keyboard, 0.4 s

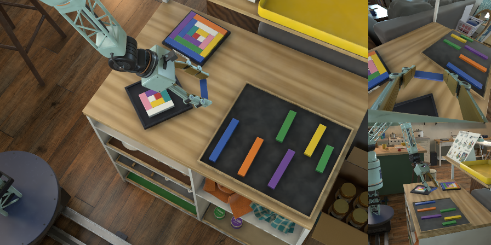R -44 1419 840, 69 73 4, 7 -1 -100, 98. Base. Camera 2293, -7 89 45, 100 8 0

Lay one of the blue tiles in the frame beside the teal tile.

> a82 f13 w22 q15 x6
